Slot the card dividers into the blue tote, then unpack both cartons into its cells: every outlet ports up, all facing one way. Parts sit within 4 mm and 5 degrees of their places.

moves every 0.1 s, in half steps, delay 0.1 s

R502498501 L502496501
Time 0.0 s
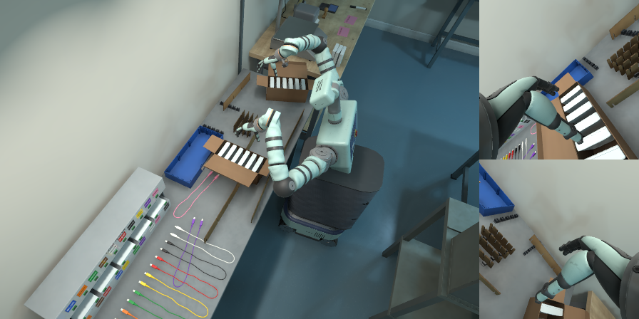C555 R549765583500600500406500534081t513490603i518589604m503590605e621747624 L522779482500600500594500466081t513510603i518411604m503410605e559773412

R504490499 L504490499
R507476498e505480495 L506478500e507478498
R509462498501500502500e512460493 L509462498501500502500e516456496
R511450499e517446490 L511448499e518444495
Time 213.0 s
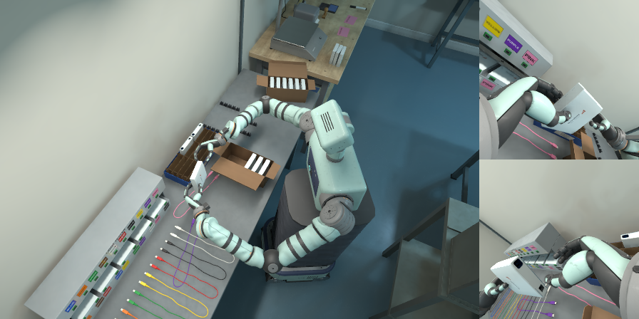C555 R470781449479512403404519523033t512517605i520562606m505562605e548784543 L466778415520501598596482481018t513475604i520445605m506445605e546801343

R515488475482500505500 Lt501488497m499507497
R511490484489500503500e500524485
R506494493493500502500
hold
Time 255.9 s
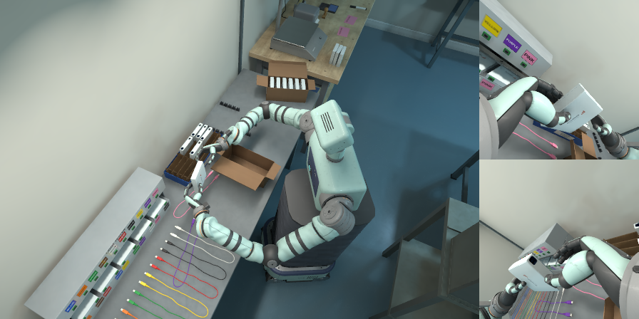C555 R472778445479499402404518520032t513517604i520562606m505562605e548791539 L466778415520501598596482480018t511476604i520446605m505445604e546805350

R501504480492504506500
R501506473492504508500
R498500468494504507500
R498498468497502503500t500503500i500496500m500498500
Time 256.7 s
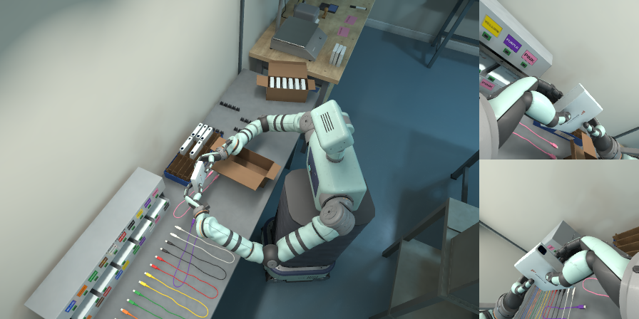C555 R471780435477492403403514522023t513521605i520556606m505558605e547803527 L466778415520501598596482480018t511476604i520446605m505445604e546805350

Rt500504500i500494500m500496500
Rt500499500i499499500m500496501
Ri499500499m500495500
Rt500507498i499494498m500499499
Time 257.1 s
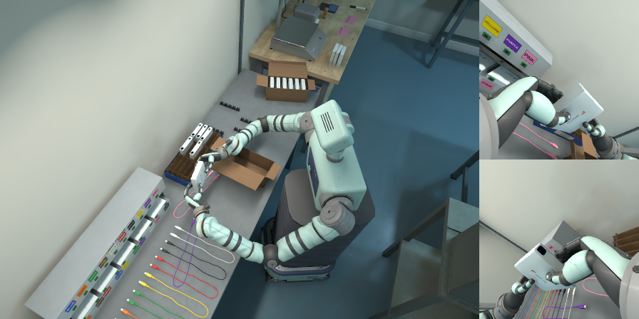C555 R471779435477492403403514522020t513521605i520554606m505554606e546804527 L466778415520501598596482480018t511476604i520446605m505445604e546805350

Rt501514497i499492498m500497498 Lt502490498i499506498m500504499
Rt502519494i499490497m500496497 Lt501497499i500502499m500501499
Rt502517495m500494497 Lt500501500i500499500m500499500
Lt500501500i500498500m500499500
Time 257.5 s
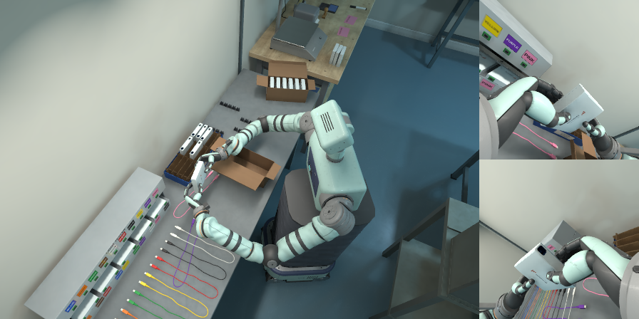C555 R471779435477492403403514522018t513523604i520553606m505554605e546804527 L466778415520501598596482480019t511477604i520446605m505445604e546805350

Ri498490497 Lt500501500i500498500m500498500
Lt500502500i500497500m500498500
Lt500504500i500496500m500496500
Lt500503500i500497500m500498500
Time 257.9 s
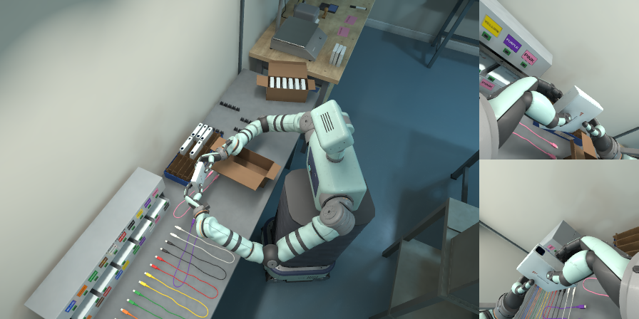C555 R471779435477492403403514522018t512523604i520553606m505554604e546804527 L466778415520501598596482480024t510479604i520443605m505443605e546805350

Lt501502500i500497500m500498500
Lt502501500i500498500
R503496503 L502496499
R505498512 L499496487m500499501
R508498523502500501500 L499496475
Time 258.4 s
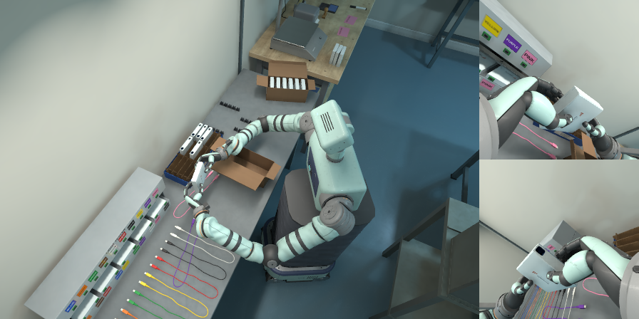C555 R471779435477492403403514522018t512523604i520553606m505554604e547804527 L466778415520501598596482480029t512482604i520440605m505440605e546805350

R509494536509502498500 L503496459496500501500t501496500i500502500m500501500
R509488544518502497500 L506496448487502503500t500499501i500501500m500501500
R511482549524502494500e500418560 L519496447479502507500t501496500i500502500m500503500
R510480553531504494500e502402561 L528496450473502509500t500501500i501500500m501500500
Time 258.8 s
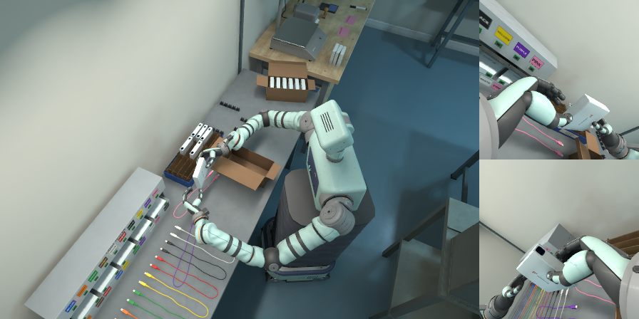C555 R472779442476499403404514524018t512523604i520553606m505554604e548798535 L466778407521505598596482481027t513480604i520441605m505440605e546803345

R509478557535506493500 L537496450469502508500
R509480557535504493500 L539496449466502509500i500499500m500499500e515480452
R510482555535504493500 L537496448464502509500
R508482554535504493500 L537498448464502509500
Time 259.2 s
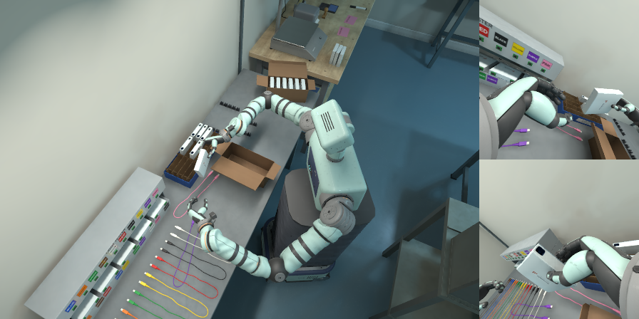C555 R474776454473524407405512530018t512523604i520553606m505554604e550776547 L473779395520529594597484484027t513480604i520441605m506441605e550799334

R508486554535504493500 L537498448464504509500
R508488554536504491500 L537496448466504509500
R510490555536504491500 L537494448466504509500
R510492555535506493500 L539496449464502509500
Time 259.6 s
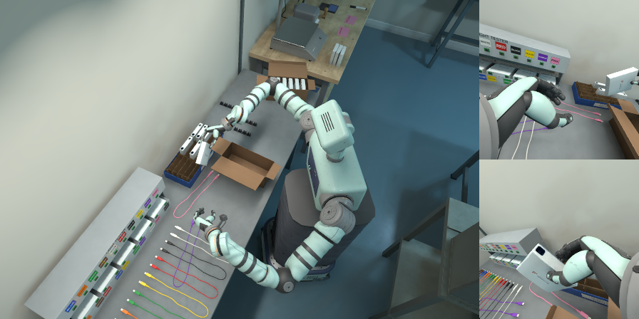C555 R475775467472549417407508536018t512523604i520553606m505554604e555759553 L481780384519554582598487486028t512481604i520440605m505441605e555793322

R508492552535506493500 L539498449464502509500
R508492552535504493500 L539498450464504509500e526474468
R508492554535504493500t503515496i498489497 L537498450466504509500
R508494554535504493500 L537498450466502509500
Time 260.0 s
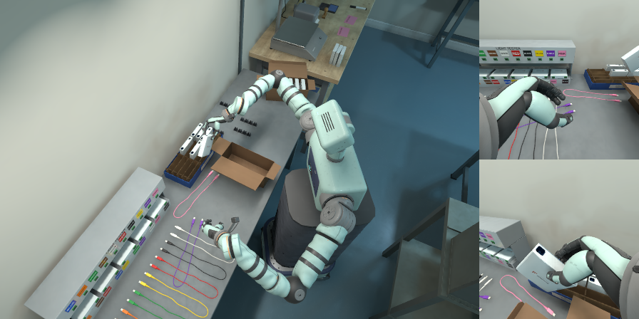C555 R476774479472570434409502541018t512523604i520553606m505554604e559751555 L489780372515575564599490488028t512481604i520440605m505441605e562786313

R506494552535504493500 L539498450464502509500
R508494552535506493500 L539498450464502509500
R508496552535506493500 L539498450464502509500
R508498552535506493500 L539500450464502509500e535480479
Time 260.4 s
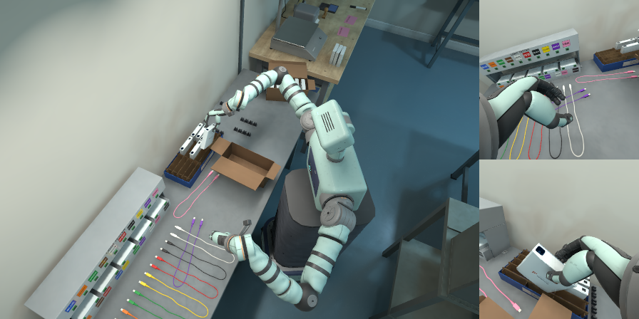C555 R478774492475586456410496544018t513523605i520553606m505554604e561746555 L497781360510590542599494489028t512481604i520440605m505441605e570779306

R506504552535506493500 L539500450464502509500
R506514552535504493500m499495498 L538500452467502507500
R508528546531504492500 L535500456469504506500
R508538539527504493500 L529500462473502507500
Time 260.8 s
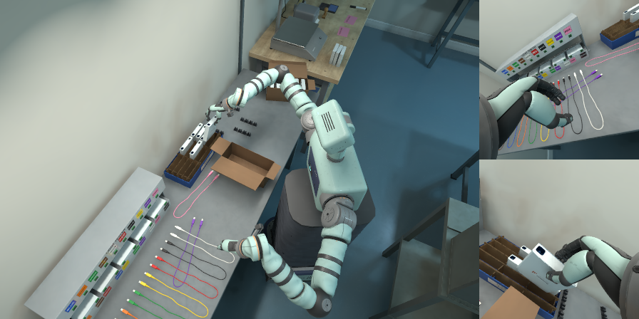C555 R479776504478596481411488545018t513523605i520553606m505554604e562744555 L505782348504599517599498489028t512481604i520440605m505441605e579775301

R505534528519502497500 L522500473480500505500
R503524518513502499500 L515498483487500503500
R502510509506502500500 L508498492
L505498497
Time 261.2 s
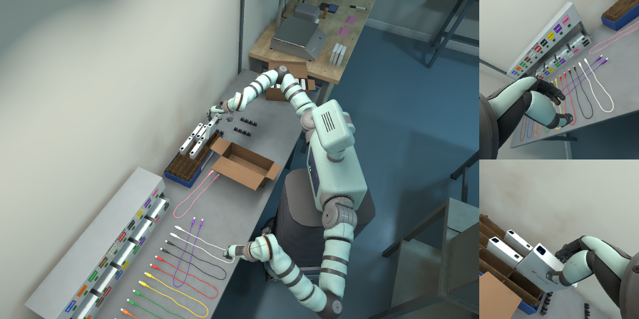C555 R480784511481598497412484545018t513523605i520553606m505554604e562746556 L509782341500600501599500488028t512481604i520440605m505441605e586772299

R502498501 L502498499
Le493508502
hold
Ri499489496m500496499
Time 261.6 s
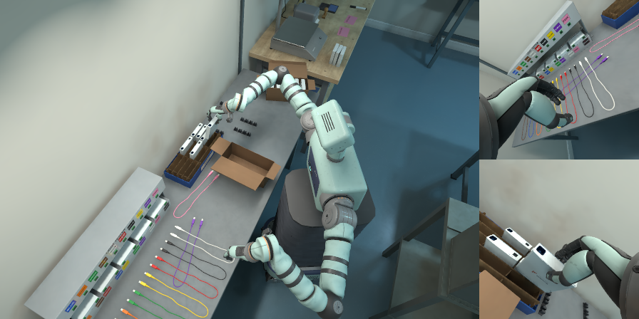C555 R480785512481598497412484545018t513523605i520553606m505554604e562746556 L510783341500600501599500488028t512481604i520440605m505441605e586773299

hold
hold
R503502503493500502500
R502508507489500503500
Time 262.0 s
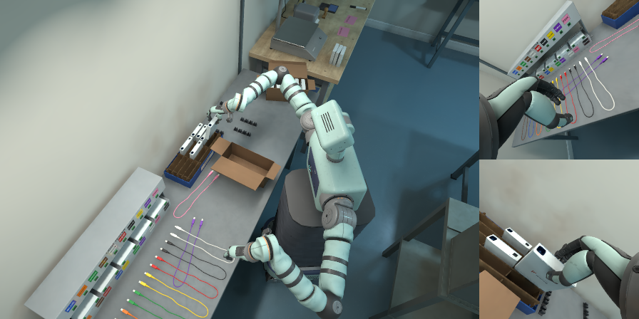C555 R480785512481598497412484545018t513523605i520553606m505554605e562746556 L510783341500600501599500488028t512481604i520440605m505441605e585773299

R502516507491500502500
R501524504
R498530499
R497530497
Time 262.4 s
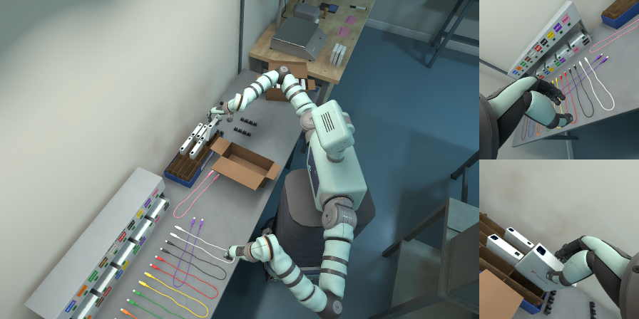C555 R480788513480598492412486546018t513523605i520553606m505554605e564747557 L510783341500600501599500488028t512481604i520440605m505441605e585773299

R499526498
R501520498
R508516500
R514514502
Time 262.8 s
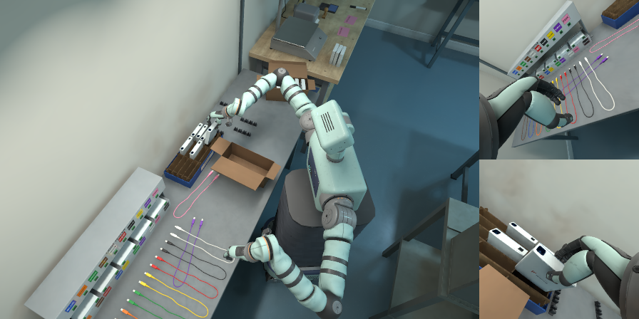C555 R479795512480598492412486546018t513523605i520553606m505554605e563750557 L509783341500600501599500488028t512481604i520440605m505441605e585773299

R507512506497498495500
R493510509495498488500
R482508503498498483500e471504486
R481508495505500481500e458502478
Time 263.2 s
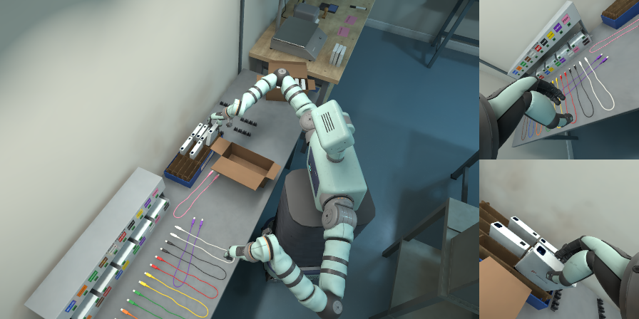C555 R479799513484598490411490545018t513523605i520553606m505554605e563751557 L510782341500600501599500488028t512481604i520440605m505441605e585773299

R488504492506500487500e467508483
Re486504492
hold
hold
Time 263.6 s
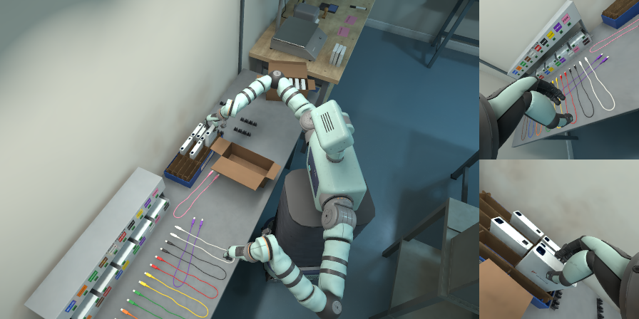C555 R476801512494600492411498545018t513523605i520553606m505554605e558751554 L509783341500600501599500488028t512481604i520440605m505441605e585773299

hold
hold
hold
hold
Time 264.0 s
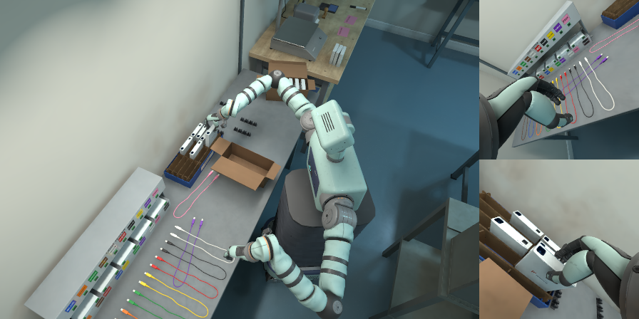C555 R476800512493599492411498545018t513523605i520553606m505554605e558751554 L510783341500600501599500488028t512481604i520440605m505441605e585773299

R500506500502500499500
R498518499504502495500
R496530499507504491500
R495534496507504491500
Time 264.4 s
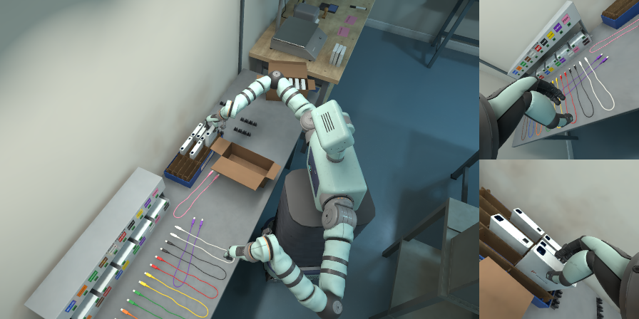C555 R476803512495600494411499545018t513523605i520553606m505554605e556752553 L510783341500600501599500488028t512481604i520440605m505441605e585773299

R497526497
R500516500t501512497i498491497m500497499
R504506501t500504499i499497499m500499499
Rt500499500i500501500m500501500
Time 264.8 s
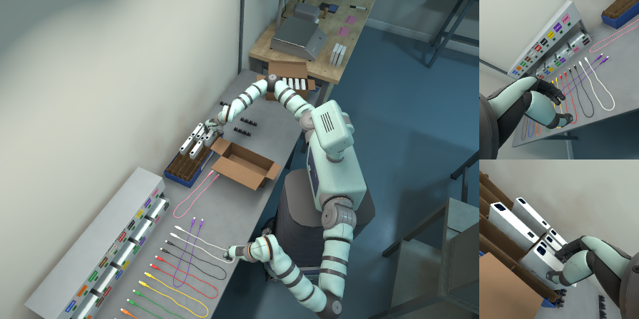C555 R475809512499600497412501547018t513523605i520552606m505554605e553755551 L509783341500600501599500488028t512481604i520440605m505441605e585773299

Ri500502500m500502500
Rt501499500i500502500m500502500
Rt501498500i500503500m500503500
Rt500495500i500508500m500507501
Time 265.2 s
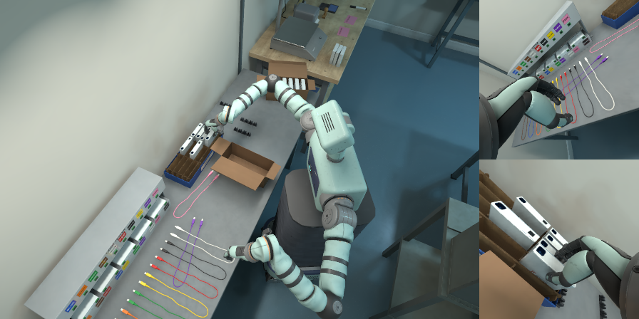C555 R475809512499600497412501547021t512521605i520554606m505555605e553755551 L510783341500600501599500488028t512481604i520440605m505441605e585773299

Rt500495500i500510500m500509501
Rt500497500i500510500m501509501
Ri500509500m501508501
R499498504t500501500
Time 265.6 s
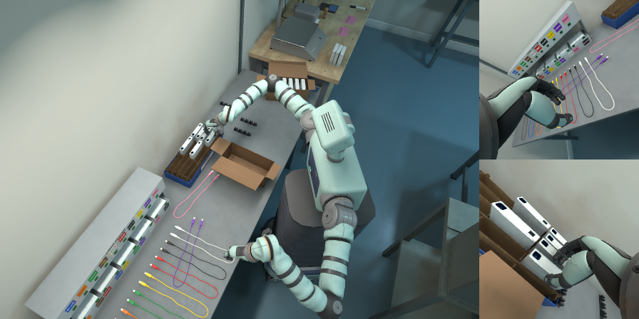C555 R475809512499600497412501547031t513516605i520559605m505561605e553755551 L510783341500600501599500488028t512481604i520440605m505441605e585773299

R499490504m501505501 L499496502498500499500
R499476502i501504500
R502458501i500497500m500499500
R504444499i500496500m499496500
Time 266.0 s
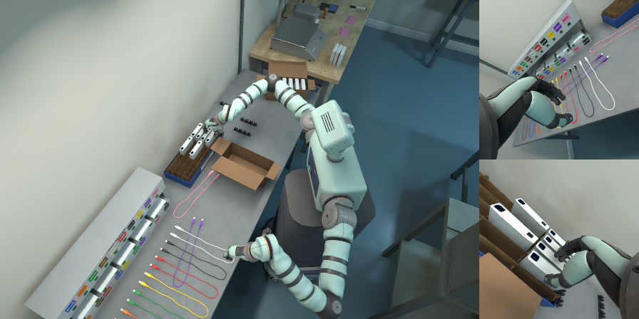C555 R475807512499600497412501547037t513517605i520566605m506566606e553754551 L509782341500600500599500488028t512481604i520440605m505441605e585772299

R509436496i500496500m499495500 L506498500
R517430492
R538434482
R557444472
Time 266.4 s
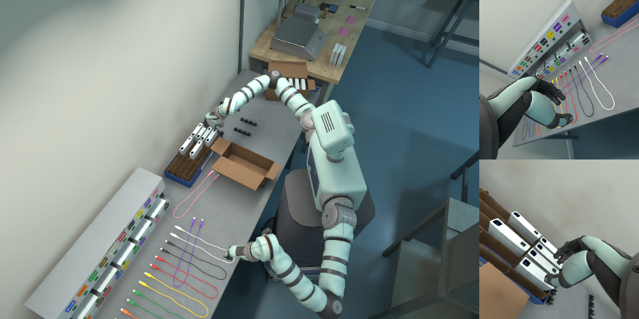C555 R477794511499600497412500547032t513517605i520562605m505562606e555749552 L510783341500600500599500488028t512481604i520440605m505441605e585773299

R564454470
R562462471501502498500
R548474478
R528484487
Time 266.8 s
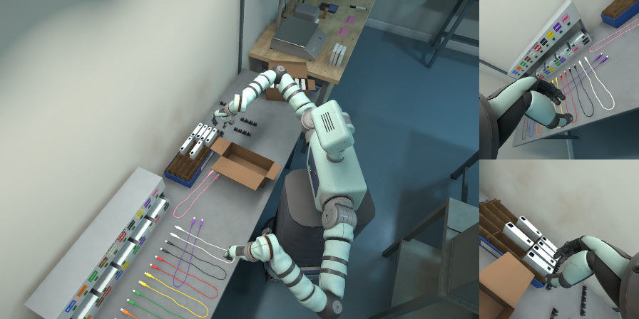C555 R488785506498600497412500547032t513517605i520562605m505562606e559743553 L510783341500600500599500488028t512481604i520440605m505441605e585773299

R514492494
R507496498
hold
hold
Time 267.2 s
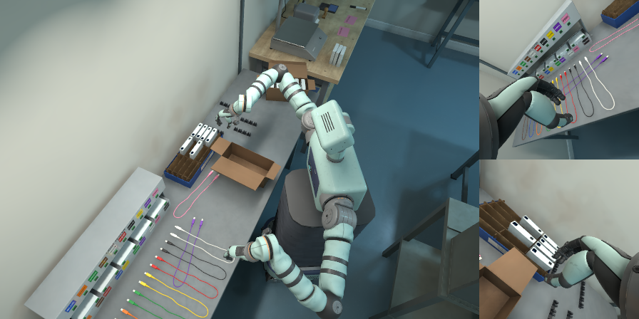C555 R493782503499600497412501548032t513517605i520562605m505562606e560741553 L510783341500600500599500488028t512481604i520440605m505441605e585773299

hold
hold
R501496502
R501498502
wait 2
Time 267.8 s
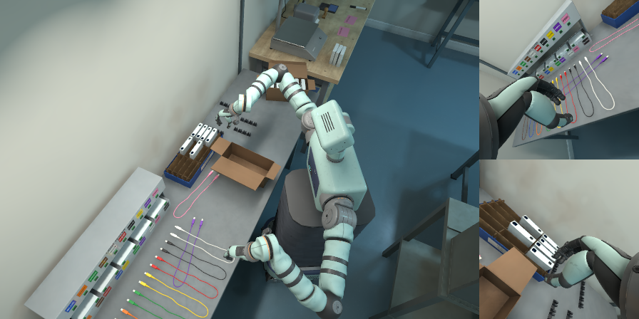C555 R493782503500600497412501548032t513517605i520562605m505562606e560741553 L510783341500600500599500488028t512481604i520440605m505441605e585773299

hold
B500500497
B499498489
B497497478
B495495466
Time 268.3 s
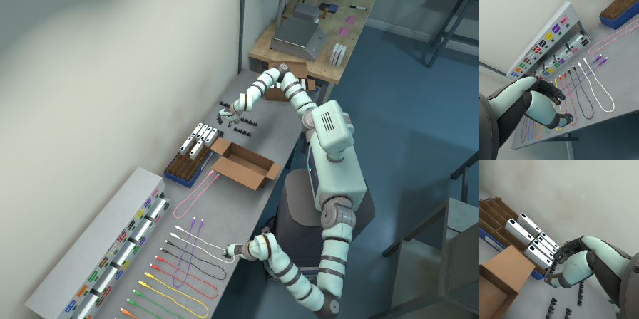C555 R495782506500600497413501550032t513517605i520562605m505562606e562741555 L508783343500600500599500486028t512481604i520440605m505441605e584773299

B494494455
B493492446
B492491438
B491490432
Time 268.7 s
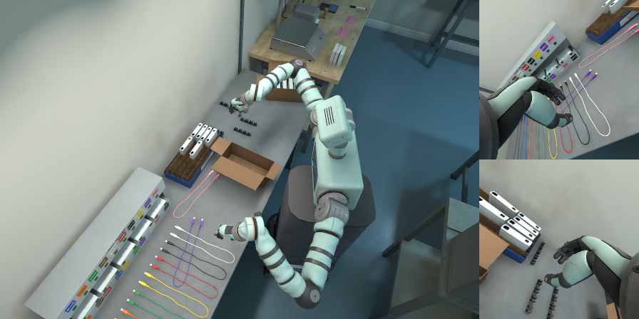C555 R510782526499600497421501562032t513517605i520562605m505562606e581741563 L499783364500600500596500471028t512481604i520440605m505441605e569772308

B490490427
B490490424
B490490423
R502496499 B490489424
